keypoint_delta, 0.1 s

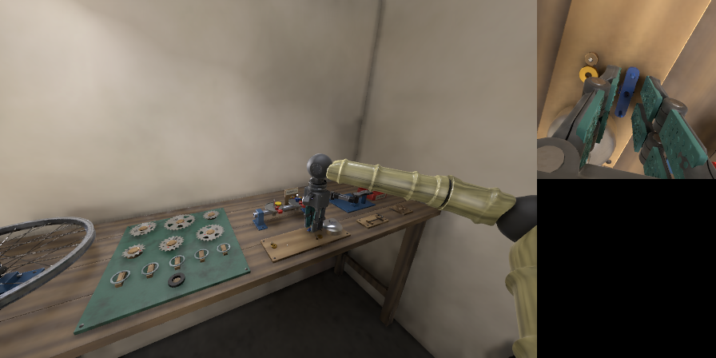R 174 395 596, 0 100 1, -52 -1 85, 24. Base. Head -12 19. Camera 436, 0 33 94, 100 0 0

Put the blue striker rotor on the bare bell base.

R500505499499501501499501501 B500500500 E501500
